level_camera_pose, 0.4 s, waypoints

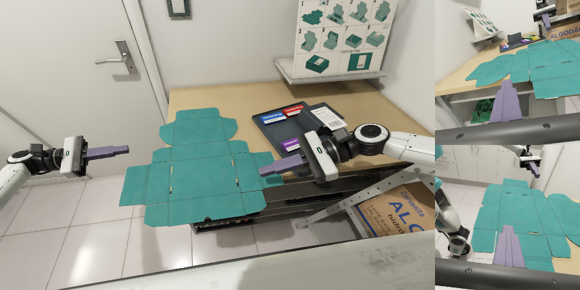R 136 429 235, -86 50 -6, -7 -1 100, 0. L -326 466 344, 92 19 33, 31 14 -94, 0. Base. Head -8 52. Camera 1352, 0 79 62, 100 0 0
R534607309414550494493499600000 L419616336592519533531514406000 B500500500 E500500

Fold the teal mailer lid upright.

R518613299414550494493500600000 L431622351592518534534501406000 E499500
